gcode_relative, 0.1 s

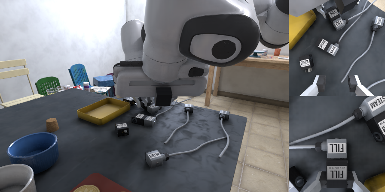R 686 40 22, -32 8 -95, 24 97 0, 30. L 540 152 99, 35 -32 -88, -69 -73 -1, 38. Camera 276 493 269, 63 -70 -34, -74 -67 1

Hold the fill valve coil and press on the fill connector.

T1 G91 G1 X-0.2 Y0.1 Z-1.9 A0.0 B0.0 C0.0 S44.9
T2 G91 G1 X-0.8 Y1.1 Z-0.1 A0.1 B0.0 C0.2 S38.0
